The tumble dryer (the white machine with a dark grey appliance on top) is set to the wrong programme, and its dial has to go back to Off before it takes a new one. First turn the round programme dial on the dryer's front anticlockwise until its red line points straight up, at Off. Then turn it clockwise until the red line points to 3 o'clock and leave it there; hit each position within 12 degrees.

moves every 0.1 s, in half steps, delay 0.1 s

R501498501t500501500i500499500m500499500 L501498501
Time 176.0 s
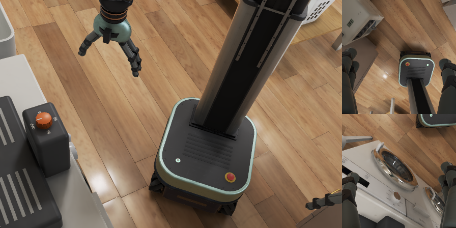C553 R493683422500600500597500475126t500425646i512574647m488574647e488615501 L633688330500600500403500525126t500575645i512426647m488426647e653638407

R500504497494500500500t500509500i500491500m500491500
R497512492489502500500t500512500i500488500m500488500
R495522485482502499500t500511499i500489499m500489499
R495530476474502498500t500508499i500490499m500490499
R496534472467502497500t500506500i500489500m500489500
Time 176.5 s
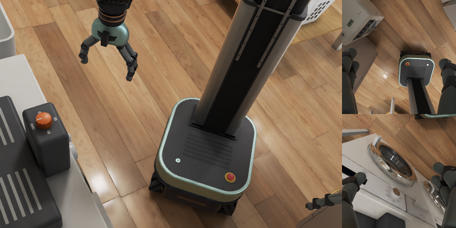C553 R491688418501599487596496474102t500439645i512559647m488559647e489614503 L633688330500600500403500525126t500575645i512426647m488426647e653638407

R500536470463502496500t500506500i500495500m500495500
R503534470462502497500t500506500i500495500m500495500
R504530469462502497500t500507500i500496500m500496500
R504528471462504497500t500503501i500493500m500493500
R505526474460506499500t500499500i500498500m500498500
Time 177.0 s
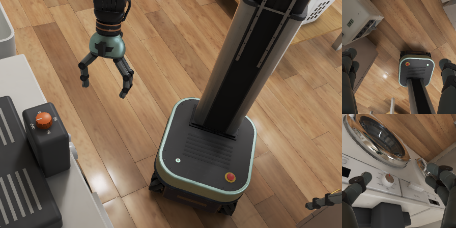C553 R491697408503589455595484475084t500448646i512549647m488549647e495617509 L633688330500600500403500525126t500575645i512426647m488426647e653638407

R506522476460508502500t500502500i500497500m500497500
R505518477462508503500t500514499i500491500m500491500
R502516480463510504500t500502500i500502500m500502500
R502516483465514506500i500504500m500504500
R502512483466516507500t500494500
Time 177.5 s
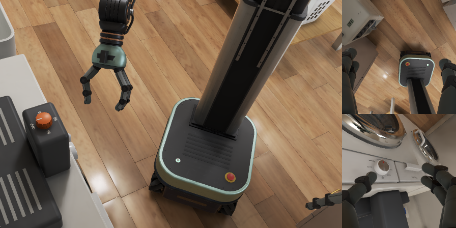C553 R492703401495568427594477473078t500452646i512547647m488547647e508626513 L633688330500600500403500525126t500575645i512426647m488426647e653638407

R501510484466516510500
R498510485468518511500
R499508486471520511500
R501508487472522513500
R501508487474524514500
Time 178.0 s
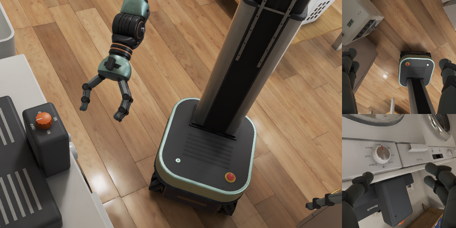C553 R491705397476543413590477463083t500449646i512549647m488549647e525636511 L633688330500600500403500525126t500575645i512426647m488426647e653638407

R501508487477528514500
R502504486478528512500
R502504483481530512500
R502502483484530512500
R503502481484532512500
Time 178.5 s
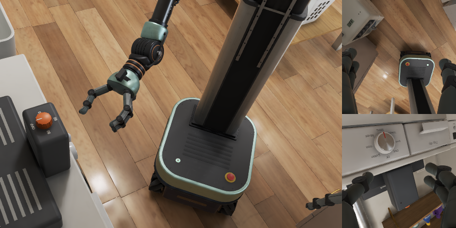C553 R490706392448521417580479444083t500449646i512549647m488549647e540644499 L633688330500600500403500525126t500575645i512426647m488426647e653638407

R502500480484534512500
R502496477488534510500
R500494476489534509500
R498490479489532509500
R493488480493530507500
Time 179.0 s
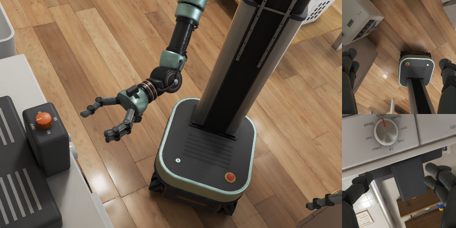C553 R490705386423505436562478424083t500449646i512549647m488549647e549648480 L633688330500600500403500525126t500575645i512426647m488426647e653638407

R494488483495526506500
R494488486496522504500
R495492493497514503500
hold
hold
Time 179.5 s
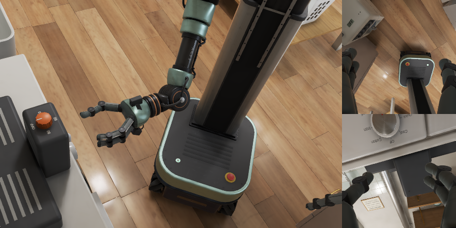C553 R488703383414500449549478416083t500449646i512549647m488549647e551648469 L633688330500600500403500525126t500575645i512426647m488426647e653638407

hold
hold
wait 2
R500496503
hold
hold
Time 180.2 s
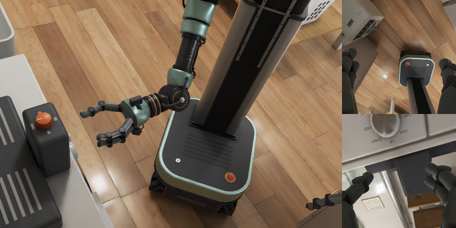C553 R488703383414500449550478416083t500449646i512549647m488549647e551648470 L633688330500600500403500525126t500575645i512426647m488426647e653638407

hold
L501500501
R501508501e500510497 L501508501e501510499
R501524501e500526497 L500522503e499526499
R500538500e498538496 L500538503e499538499
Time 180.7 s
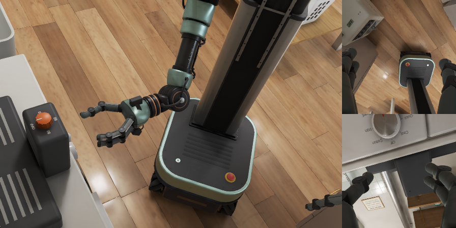C553 R488706383414500449550478416083t500449646i512549647m488549647e551651470 L634691330500600500403500525126t500575645i512426647m488426647e653641407

R500548500e497542489 L500550503e500542500
R500550503e497542489 L501550501e500542500
R500544503e498540493 L501544501e500540497
R501538501e500540497 L499538501e499538499
R501536501e500540497 L500536503e499540499
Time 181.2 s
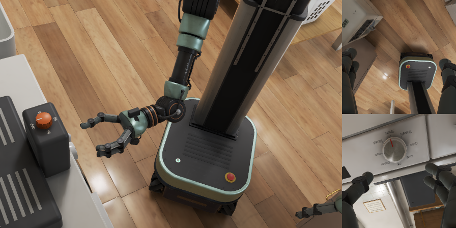C553 R488719383414500449550478416083t500449646i512549647m488549647e550662468 L633704330500600500403500525126t500575645i512426647m488426647e653652407

R500536503e500540500 L500534503e500538497
R499530501e502540507 L501530501e500538497
R500516500e503532511 L500516500e500530497
hold
L500498503
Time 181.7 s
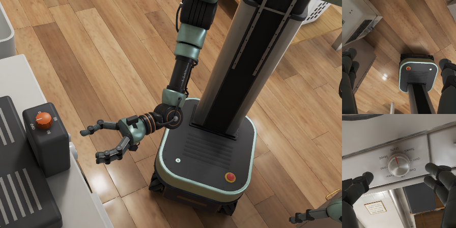C553 R488725383414500449550478416083t500449646i512549647m488549647e551671470 L633710330500600500403500525126t500575645i512426647m488426647e653661407

R500498503
hold
hold
R486498492t500510500i500491500m500491500
R470496483t500513500i500488500m500488500
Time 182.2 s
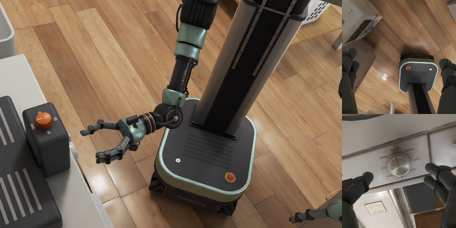C553 R487725383414500449550478416079t500451646i512547647m488547647e550671469 L633711330500600500403500525126t500575645i512426647m488426647e653661407

R462496479500502500500i500488500m500488500
R462496479t500506500i500488500m500488500
R468496482t500511500i500488500m500488500
R477498487t500504500i500498500m500498500
R484498491t500514497i500491498m500491498
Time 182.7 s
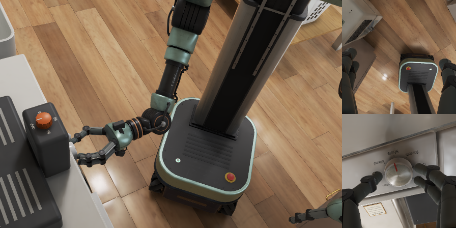C553 R478725377413500450549478416047t500467646i512530647m488530647e544670462 L633711330500600500403500525126t500575645i512426647m488426647e653661407

R488498495t500504499i500497499m500497499
Rt500513497i500490498m500490498
Rt500523493i500484496m500482496
Rt500528490i500481495m500478494
Rt500527490m500479494
Rt500526491i500483495
Rt500524492i500484496m500481495
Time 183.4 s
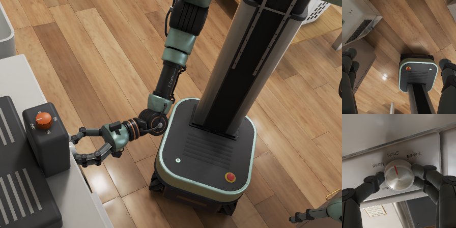C553 R476725377413500450549478416040t500470645i512526646m488528646e543670461 L633711330500600500403500525126t500575645i512426647m488426647e653661407

R499498499503500503500t500523493i500485496m500482496
R497498497516500509500t500522493
R497498497532500518500
R499498499549498529500i500486497m500483496
R497498497564500537500t500521494
R498498496574500544500
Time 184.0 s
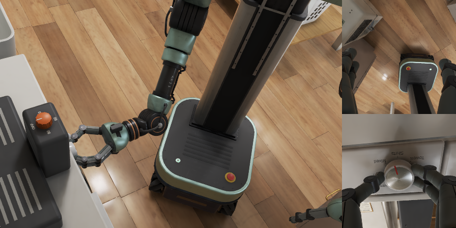C553 R476725377414500450550511414040t500470645i512526646m488528646e543670461 L634711330500600500403500525126t500575645i512426647m488426647e653661407

R498498496581500547500
R498498496584500547500t500521494i500488497m500485496
R498498496586500549500t500520494i500489497
R498498496584500547500t500519495m500486497
R500498494586500549500m500487497
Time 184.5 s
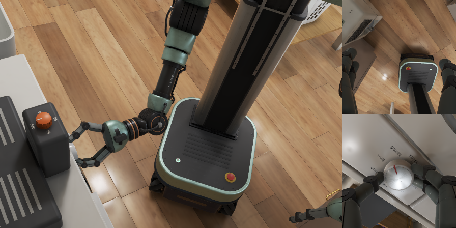C553 R476725377413500450527584452041t500469645i512526646m488528646e543670461 L633710330500600500403500525126t500575645i512426647m488426647e653661407

R500498494587498550500
R500500494587498550500
R500500494586500549500
R501500493586500549500
R501502493587500547500
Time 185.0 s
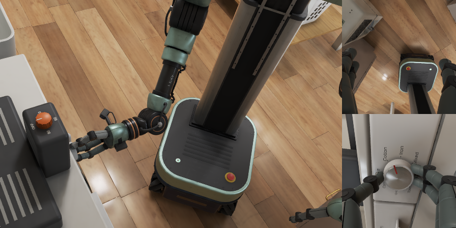C553 R476724377413500450483594529041t500469645i512526646m488528646e543670461 L634710330500600500403500525126t500575645i512426647m488426647e653661407

R500502494586500546500i500490497
R500504494580500543500i500489497
R500504494572500539500
R500506494558498531500
R498506496543498524500
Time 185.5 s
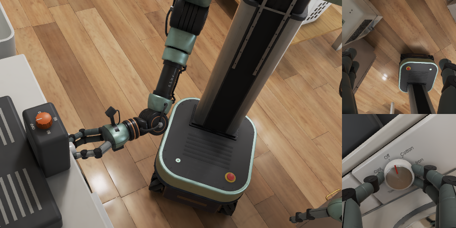C553 R476724377413499451454538580041t500470645i512527646m488529646e543670461 L634710330500600500403500525126t500575645i512426647m488426647e653661407

R497506497525500512500i500487497m500484496
hold
hold
R497506497485500489500
R497506497469498480500
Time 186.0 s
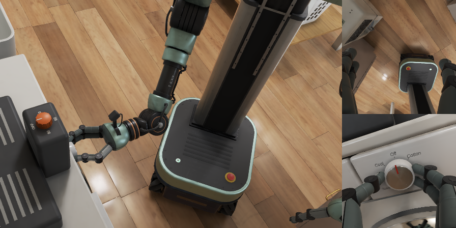C553 R477724377413499450452524584041t500471645i512527646m488529646e543670461 L634710330500600500403500525126t500575645i512426647m488426647e653661407

R497506497453498471500
R498506496440498464500
R498506496432498459500
R498506496424498455500
R498506496420498451500
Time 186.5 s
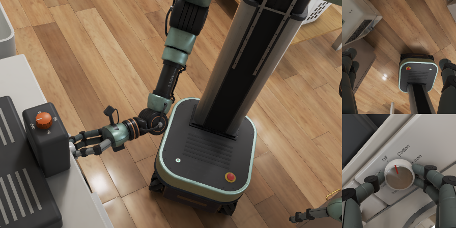C553 R476724377413499450466575557041t500470645i512527646m488529646e543670461 L634710330500600500403500525126t500575645i512426647m488426647e653661407

R500504494422498452500
R500504494426498456500
R500504494435498462500t500518495i500488497m500486497
R500502494446498467500
R500500494459498476500
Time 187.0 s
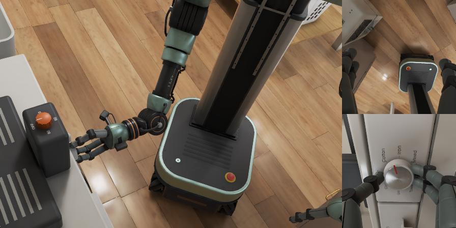C553 R476725377414499450502600495041t500469645i512526646m488527646e543670461 L634710330500600500403500525126t500575645i512426647m488426647e653661407

R500500494477498487500
hold
hold
Rt500514496i500492498m500491498
R503500494t500505499i500497499m500497499
R506500497t500499500i500501500m500501500
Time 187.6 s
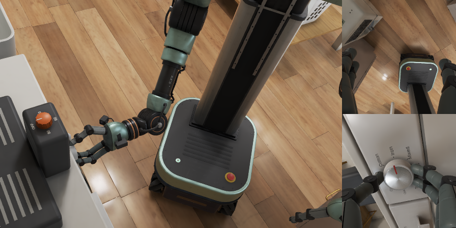C553 R476725377414499449510598480041t500468645i512526646m488527646e543670461 L634710330500600500403500525126t500575645i512426647m488426647e653661407

R511498500t500499500i500503500m500502500
R529498513t500498500i500504500m500504500
R549498529t500497500i500504500m500505500
R567498542t500489500i500513501m500513501
R577496546t500482500i500520501m500519501
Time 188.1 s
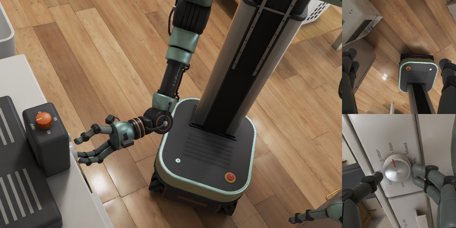C553 R484725380414499449511598481050t500464645i512531646m488532646e550671468 L633711330500600500403500525126t500575645i512426647m488426647e653661407

R568498541t500486500i500518500m500516500 L501498501
R554500533t500493500
R528498517
Rm500502500
R500498503
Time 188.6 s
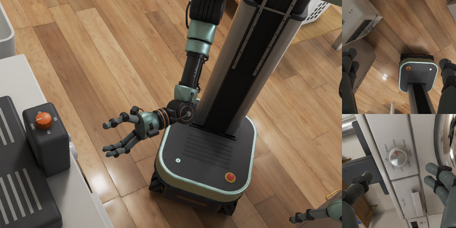C553 R498725389414499449510598481084t500449646i512550646m488550646e558670475 L634711330500600500403500525126t500575645i512426647m488426647e653661407

hold
hold
L500498503
hold
hold
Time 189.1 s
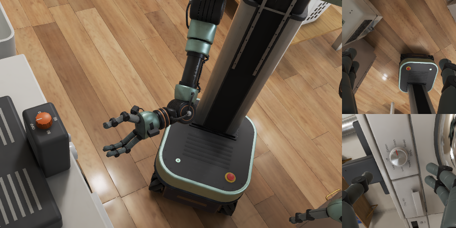C553 R498725389414499449510598481085t500449646i512550646m488551647e558670475 L634711330500600500403500525126t500575645i512426647m488426647e653661407

hold
hold
hold
hold
hold
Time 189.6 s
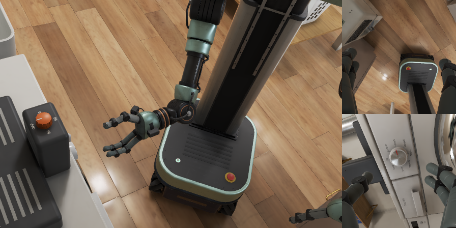C553 R498725389414499449510598481085t500449646i512550646m488551647e558670475 L633711330500600500403500525126t500575645i512426647m488426647e653661407

done
